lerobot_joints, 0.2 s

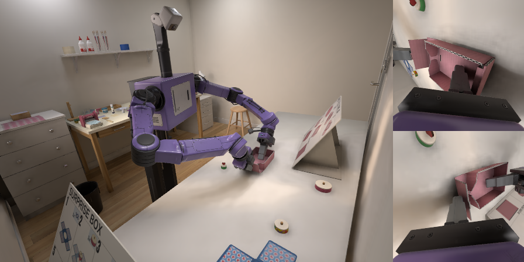R joints 58 54 104 102 -75 -61 70, 507 -121 37, 14 55 -82, 20 80 57, 0. L joints 67 30 93 73 -50 -66 30, 542 21 16, -9 -64 -76, 25 73 -64, 0. Torso joints 751. Camera 666 -903 552, -43 82 -37, 90 43 -9
{"right_j1.pos": 57.7, "right_j2.pos": 53.5, "right_j3.pos": 103.6, "right_j4.pos": 102.2, "right_j5.pos": -75.0, "right_j6.pos": -60.5, "right_j7.pos": 70.3, "right_grip.pos": 0, "left_j1.pos": 67.0, "left_j2.pos": 29.8, "left_j3.pos": 92.7, "left_j4.pos": 73.3, "left_j5.pos": -50.1, "left_j6.pos": -65.5, "left_j7.pos": 30.0, "left_grip.pos": 0, "t1.pos": 750.6}

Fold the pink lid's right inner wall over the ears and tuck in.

{"right_j1.pos": 59.7, "right_j2.pos": 50.5, "right_j3.pos": 103.9, "right_j4.pos": 101.8, "right_j5.pos": -75.5, "right_j6.pos": -62.6, "right_j7.pos": 74.3, "right_grip.pos": 0, "left_j1.pos": 66.7, "left_j2.pos": 29.3, "left_j3.pos": 92.4, "left_j4.pos": 72.7, "left_j5.pos": -50.5, "left_j6.pos": -65.2, "left_j7.pos": 29.8, "left_grip.pos": 0, "t1.pos": 749.4}
